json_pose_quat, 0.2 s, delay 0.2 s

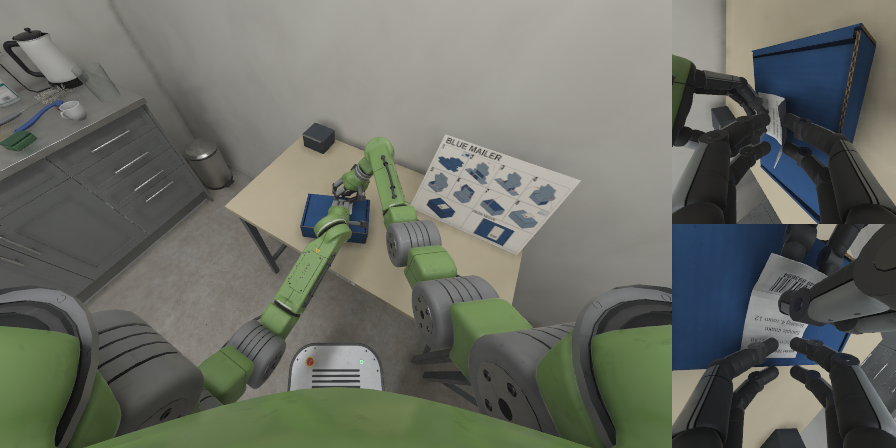R 656 -21 901, 5 43 -90, -19 89 41, 12, tips 19 -13 146, 18 15 147, -18 15 147, -18 -15 146. L 572 -17 911, 70 -10 -71, -70 11 -71, 13, tips 19 6 147, 18 -23 147, -18 -23 146, -18 6 146. Base. Head 0 57. Camera 100 0 1588, 54 0 -84, 0 -100 0
{"right": {"position": [0.656, -0.021, 0.901], "rotation": [0.048, -0.088, 0.971, 0.218], "gripper": 0.012, "thumb": [0.019, -0.013, 0.146], "index": [0.018, 0.015, 0.147], "middle": [-0.018, 0.015, 0.147], "ring": [-0.018, -0.015, 0.146]}, "left": {"position": [0.572, -0.017, 0.911], "rotation": [0.253, -0.603, 0.700, -0.288], "gripper": 0.013, "thumb": [0.019, 0.006, 0.147], "index": [0.018, -0.023, 0.147], "middle": [-0.018, -0.023, 0.146], "ring": [-0.018, 0.006, 0.146]}, "base": [0.000, 0.000, 0.000], "head": [-0.002, 1.002]}

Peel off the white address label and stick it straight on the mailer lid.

{"right": {"position": [0.654, -0.022, 0.892], "rotation": [0.047, -0.088, 0.971, 0.218], "gripper": 0.030, "thumb": [0.018, -0.031, 0.151], "index": [0.018, 0.014, 0.147], "middle": [-0.018, 0.014, 0.146], "ring": [-0.018, -0.014, 0.147]}, "left": {"position": [0.570, -0.017, 0.911], "gripper": 0.017, "thumb": [0.019, 0.010, 0.147], "index": [0.018, -0.024, 0.147], "ring": [-0.018, 0.008, 0.147]}}
